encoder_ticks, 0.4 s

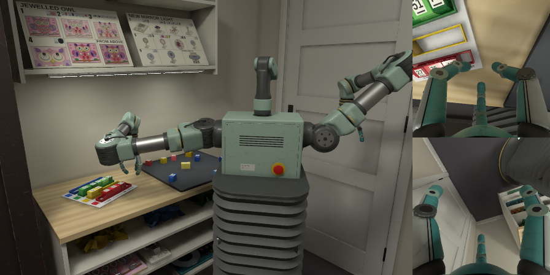R joints -8 133 10 121 -75 81 98, 347 -362 238, 0 0 -100, 0 100 0, 142, tips 0 -82 147, 71 41 147, -71 41 147. L joints 110 117 -98 115 -141 129 -50, 178 599 81, -2 1 -100, 100 -2 -2, 45, tips 0 31 146, 27 -15 147, -27 -15 147. Torso joints 289. Base. Camera -1050 -6 584, 95 19 -25, 20 -98 -1
1952,3562,2160,3429,1190,2968,3162,142,0,-82,147,71,41,147,-71,41,147,3295,3382,929,3353,442,3515,1481,45,0,31,146,27,-15,147,-27,-15,147,289,0,0,2048

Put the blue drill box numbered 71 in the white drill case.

1954,3562,2160,3428,1190,2970,3161,142,0,-82,147,71,41,147,-71,41,147,3495,3177,680,3434,527,3439,1994,46,0,30,147,27,-14,147,-27,-16,147,289,0,0,2048
